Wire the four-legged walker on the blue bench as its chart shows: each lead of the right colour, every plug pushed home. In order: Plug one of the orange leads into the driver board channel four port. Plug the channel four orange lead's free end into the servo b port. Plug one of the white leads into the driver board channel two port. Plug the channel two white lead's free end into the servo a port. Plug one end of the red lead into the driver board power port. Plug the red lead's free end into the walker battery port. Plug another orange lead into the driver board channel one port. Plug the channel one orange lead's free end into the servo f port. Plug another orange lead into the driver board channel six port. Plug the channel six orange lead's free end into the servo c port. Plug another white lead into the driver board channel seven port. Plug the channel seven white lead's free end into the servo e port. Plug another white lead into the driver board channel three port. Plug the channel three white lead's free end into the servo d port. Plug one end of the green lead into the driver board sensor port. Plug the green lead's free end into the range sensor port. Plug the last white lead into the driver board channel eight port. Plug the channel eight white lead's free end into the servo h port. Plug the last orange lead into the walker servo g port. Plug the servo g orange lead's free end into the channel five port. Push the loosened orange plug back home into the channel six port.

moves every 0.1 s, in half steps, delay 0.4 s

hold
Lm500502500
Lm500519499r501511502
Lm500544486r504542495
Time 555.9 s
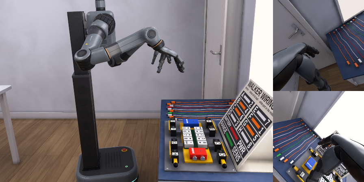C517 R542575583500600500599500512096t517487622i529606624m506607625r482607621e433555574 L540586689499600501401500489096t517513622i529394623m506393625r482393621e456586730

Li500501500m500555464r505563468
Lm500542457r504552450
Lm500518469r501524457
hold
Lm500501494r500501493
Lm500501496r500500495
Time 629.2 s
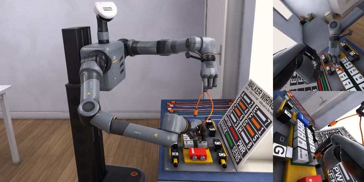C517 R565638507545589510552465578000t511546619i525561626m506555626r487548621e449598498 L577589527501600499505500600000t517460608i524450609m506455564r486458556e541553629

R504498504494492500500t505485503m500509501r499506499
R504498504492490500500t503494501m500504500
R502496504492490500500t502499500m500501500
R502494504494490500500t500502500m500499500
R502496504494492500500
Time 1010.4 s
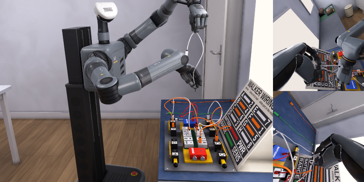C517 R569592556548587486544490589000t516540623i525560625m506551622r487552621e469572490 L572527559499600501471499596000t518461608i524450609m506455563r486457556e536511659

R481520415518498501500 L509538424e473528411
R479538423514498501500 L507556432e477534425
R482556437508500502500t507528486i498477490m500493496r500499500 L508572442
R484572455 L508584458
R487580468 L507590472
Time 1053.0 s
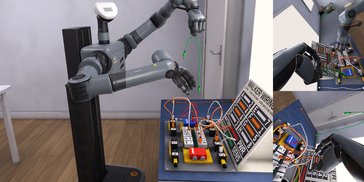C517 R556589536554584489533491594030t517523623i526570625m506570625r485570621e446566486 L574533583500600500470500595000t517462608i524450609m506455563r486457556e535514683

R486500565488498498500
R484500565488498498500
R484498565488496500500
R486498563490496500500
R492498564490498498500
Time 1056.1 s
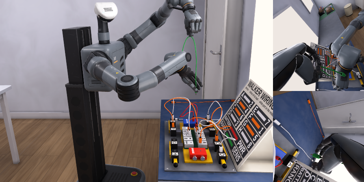C517 R576602577559576471526516595030t517523623i526570625m506571625r485571621e490573501 L569533580500600500470500595000t517462608i524450609m506455563r486457556e535514683

R498502504t500504500i499494500m500494500r500494500
Rt500504500
Rt500504500i499494500m500494500r501494500
Rt500503500i499494500m500494500r501494500
Rt500503500i499494500m500494500r501494500
Rt500504500i499494500m500494500r501494500
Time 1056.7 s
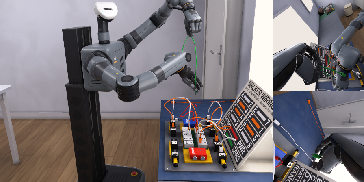C517 R576602577559576471526516595026t517525623i525567625m506568625r486568621e490573501 L569533580500600500470500595000t517462608i524450609m506455563r486457556e535514683

Rt500504500i499494499m500494499r501494500
Rt500504500i499493499m500494499r501494500
Rt500499500i500498500m500495500r501494499
Rt501506499i500497499m500499500r500495499
Rt502518494i499490496m500498498
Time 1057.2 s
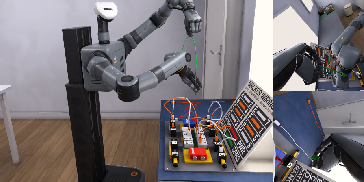C517 R576602577559576471526516595012t517530623i525558625m506559625r486559621e490574501 L569533580500600500470500595000t517462608i524450609m506455563r486457556e535514683

Rt504529488i499484493m500495496
Rt504530486i498481491m500494496
Rt506528488i498478490m500494498r500499500
Rt507525490i498476489
Rr500498500
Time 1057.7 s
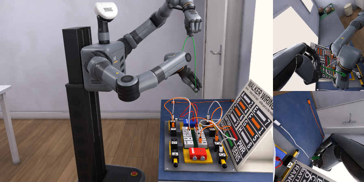C517 R576602577559576471526516595004t516533623i524556625m506553624r487551621e490574501 L569533580500600500470500595000t517462608i524450609m506455563r486457556e535514683

Rt508524489i498475488
hold
hold
hold
hold
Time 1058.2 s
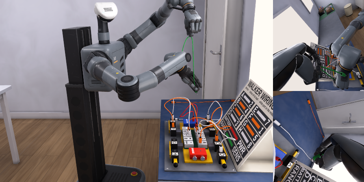C517 R576602577559576471526516595000t514539622i524557626m506550623r487549621e490574501 L569533580500600500470500595000t517462608i524450609m506455563r486457556e535514683

hold
Rt509524489
hold
hold
hold
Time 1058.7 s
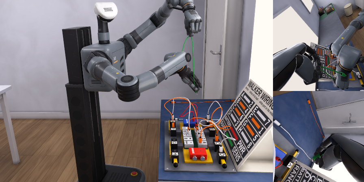C517 R576602577559576471526516595000t514539622i524557626m506550623r487548620e490574501 L569533580500600500470500595000t517462608i524450609m506455563r486457556e535514683

hold
hold
Rt509524490
hold
hold
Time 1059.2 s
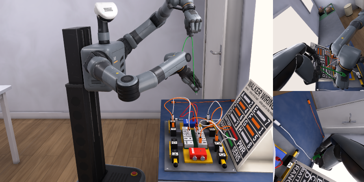C517 R576602577559576471526516595000t515538622i524558626m506549623r487548620e490574501 L569533580500600500470500595000t517462608i524450609m506455563r486457556e535514683

hold
Rt509525489i498474488m500497498
hold
hold
hold
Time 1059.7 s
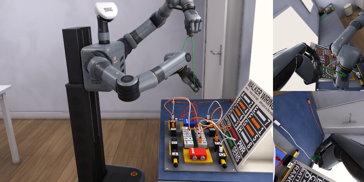C517 R576602577559576471526516595000t515538622i524558626m506549622r487548620e490574501 L569533580500600500470500595000t517462608i524450609m506455563r486457556e535514683

hold
hold
hold
hold
hold
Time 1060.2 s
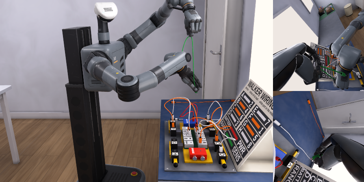C517 R576602577559576471526516595000t516538622i524558626m506548622r487548620e490574501 L569533580500600500470500595000t517462608i524450609m506455563r486457556e535514683

hold
Ri498473487
hold
hold
hold
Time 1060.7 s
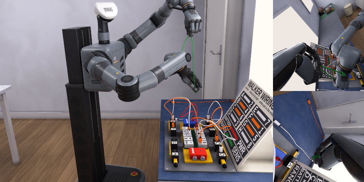C517 R576602577559576471526516595000t516538622i524558626m506548622r487548620e490574501 L569533580500600500470500595000t517462608i524450609m506455563r486457556e535514683

hold
hold
hold
hold
hold
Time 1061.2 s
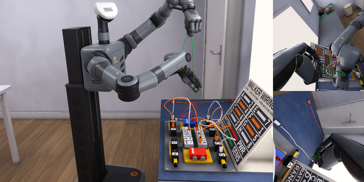C517 R576602577559576471526516595000t516538622i524558626m506548622r487548620e490574501 L569533580500600500470500595000t517462608i524450609m506455563r486457556e535514683

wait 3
R493484478510502500500t509524489i498472486m500498499 L497486482
R486468456522504501500 L495474464
R482460439530506501500 L490466448e498480450
R479456431534508503500 L490466440e496478440
R477460423534508503500 L492472434e498484434
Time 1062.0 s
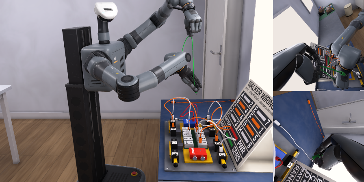C517 R576602577559576471526516595000t517538622i524558626m506548622r487548620e490574501 L569533580500600500470500595000t517462608i524451609m506455563r486457556e535514683

R477468417534506501500t503530486i498476489m500496498r500499500 L493482432e497490430
R479480413530506501500 L493496428e495494430
R479490409526506501500 L491508424e493500430
R476496407524504501500 L491514422e491504430
R476500407522504501500 L491518422e489506428
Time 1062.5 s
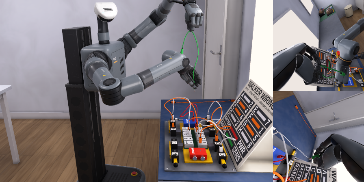C517 R571593564556582488531493595000t518537623i524558626m506547621r487548620e471574491 L568526567500600500470499595000t517462608i524451609m506455563r486457556e535509668

R477504409520506503500 L491520424e487508428
R477508411520504503500 L491522424e483514427
R477520415518504501500 L491532426e483520431
R475536419514504501500 L493546430e486524438
R475552429508502502500 L494562438e490528450
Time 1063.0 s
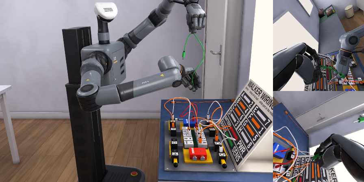C517 R564589538555583509536467587000t515539622i524558626m506547622r487547620e451579489 L565527545500600501470499595000t517462608i524451609m506455563r486457556e533509647

R476564439 L494572448e497530462
R480574451 L496578458e505532476
R485580463 L497582466e509530486
R491586480 L497586480e518528501
R500588494 L498588494e525524515
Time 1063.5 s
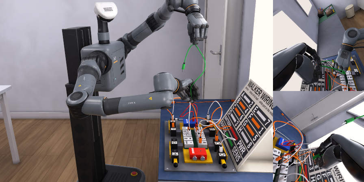C517 R557596515554582520540455580000t515539622i524558626m506547622r487547620e440586491 L563538525500600501470499595000t517462608i524451609m506455563r486457556e528515629

R504584504 L502582502e523522517
R506574508 L500574504e518520511
R508560508 L500558502e512518508
R506542510 L500540500e508512504
R502520506 L498522500
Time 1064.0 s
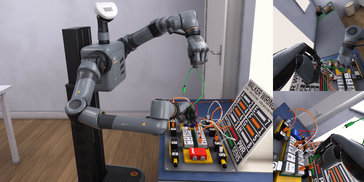C517 R554618507554582520539454580000t515539622i524558626m506547622r487547620e437595496 L562561517500600501470499595000t517462608i524451609m506455563r486457556e532523626

R500504502
hold
hold
hold
hold
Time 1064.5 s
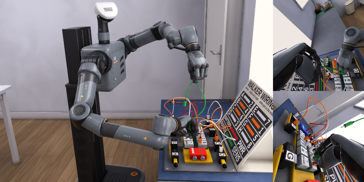C517 R556633509554582520539455580000t515539622i524558626m506547622r487547620e439601499 L562576517500600500470500595000t517462608i524451609m506455563r486457556e535527628

hold
R502500500498500508500
R502502500495498516500
R502502500493498518500
R502502502493498516500
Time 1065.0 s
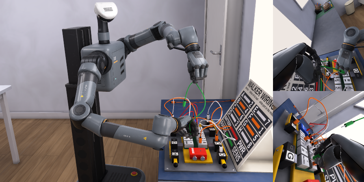C517 R556633509554582520540455580000t515539622i524558626m506547622r487547620e439601499 L562575517500600500470500595000t517462608i524451609m506455563r486457556e535527628

R500504502496498510500
hold
R500506500
R500508500
R500508500
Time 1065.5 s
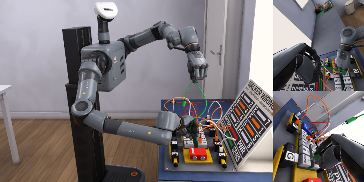C517 R556634508543589516544464582000t515539622i524558626m506547622r487547620e443596496 L562575517500600500470500595000t517462608i524451609m506455563r486457556e535527628

R500508500
hold
hold
R500498500
R502494500502500498500
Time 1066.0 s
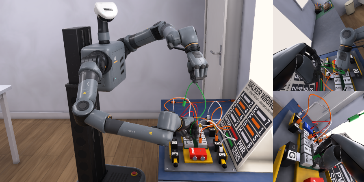C517 R556635508542589516544465583000t515539622i524558626m506547622r487547620e443596496 L562575517500600500470500595000t517462608i524451609m506455563r486457556e535527628

R502496500504502492500
R500500500503502486500
R500502500504502488500
R502500500502502492500
R502504502502500496500
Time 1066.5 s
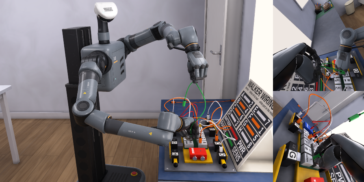C517 R556635508542589517544464582000t515539622i524558626m506547622r487547620e444597496 L562575517500600500470500595000t517462608i524451609m506455563r486457556e535527628

R500506502
R500508500
R500508500
R500506500
hold
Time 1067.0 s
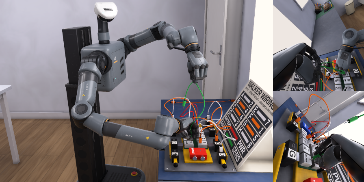C517 R557636509550584518541458581000t515539622i524558626m506547622r487547620e442600499 L562575517500600500470500595000t517462608i524451609m506455563r486457556e535527628

hold
R500504500
R500506500
R500508498500500498500
R498508498
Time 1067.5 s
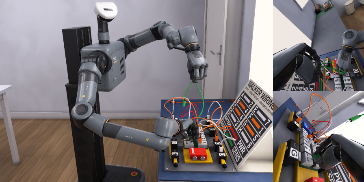C517 R557637509550584519541457581000t515539622i524558626m506548622r487547620e442601499 L562575517500600500470500595000t517462608i524451609m506455563r486457556e535527628

hold
R500508500
hold
R500508498
hold
